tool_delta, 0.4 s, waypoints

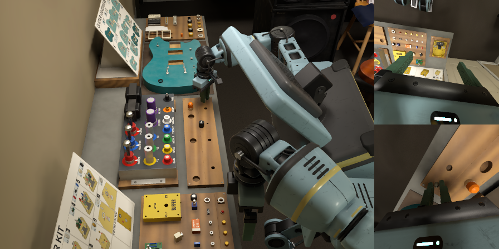R 54 1065 1343, 0 100 0, -62 0 -78, 16. L 112 721 511, 0 100 0, -5 0 -100, 110. Base. Camera 1081, -1 67 74, 100 2 0

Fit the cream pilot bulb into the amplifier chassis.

R500500498500500499484 L500500500 B500500500
